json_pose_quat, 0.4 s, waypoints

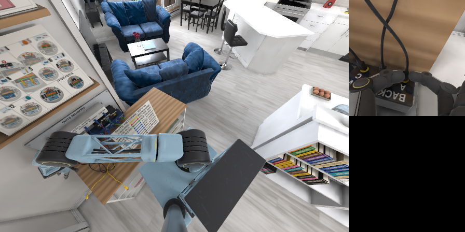R 687 643 883, 42 -4 -90, -29 94 -18, 7, tips 0 -17 158, 30 126 155, 0 14 161, -30 126 155. Base. Camera -7 158 1899, 41 -35 -84, -65 -76 0
{"arm": {"position": [0.687, 0.643, 0.883], "rotation": [0.210, -0.164, 0.962, -0.059], "gripper": 0.007, "thumb": [0.000, -0.017, 0.158], "index": [0.030, 0.126, 0.155], "middle": [0.000, 0.014, 0.161], "ring": [-0.030, 0.126, 0.155]}, "base": [0.000, 0.000, 0.000]}

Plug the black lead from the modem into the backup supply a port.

{"arm": {"position": [0.693, 0.644, 0.883], "rotation": [0.211, -0.165, 0.962, -0.058], "gripper": 0.000, "thumb": [0.000, -0.003, 0.149], "middle": [0.000, -0.007, 0.148]}}
